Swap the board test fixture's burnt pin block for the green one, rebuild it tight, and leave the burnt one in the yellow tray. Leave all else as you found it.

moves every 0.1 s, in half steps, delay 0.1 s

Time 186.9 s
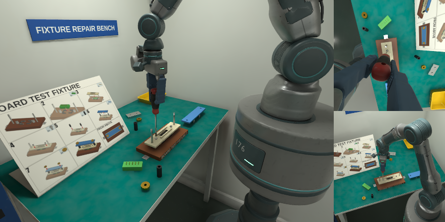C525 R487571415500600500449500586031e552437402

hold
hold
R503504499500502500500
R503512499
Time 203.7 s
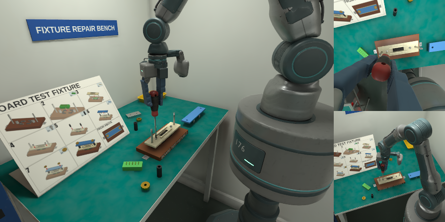C525 R491574415500600499574501567031e552437402

R499498501501436501500
R502498499501464502500
hold
hold
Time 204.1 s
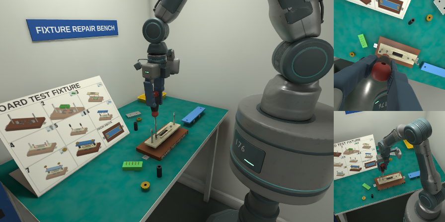C525 R491574415500600500550500586031e552437402

hold
R503474501
R502448499
R503422498
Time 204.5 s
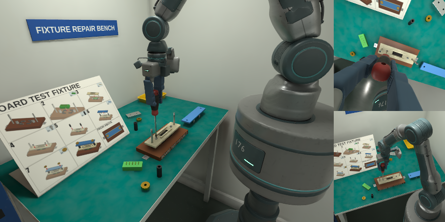C525 R490569415500600500551500586031e555436401

R504414500500502500500
R504426507500514500500
R505450516499528498500
R505476526499540498500
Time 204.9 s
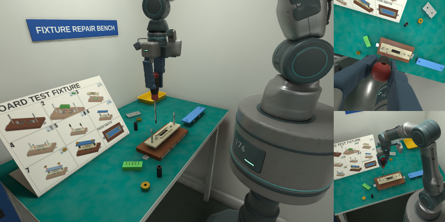C525 R491555417500600500559500581031e564432400

R507492532500552500500
R513504542500568500500
R516510550500584500500
R515514558500594500500
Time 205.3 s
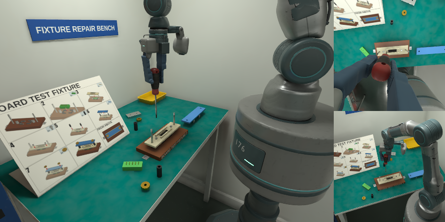C525 R493555425500600499590501544031e564432403

R515514561500596500500
R514514560501598498500
R514514560500598498500
R515514559500598500500
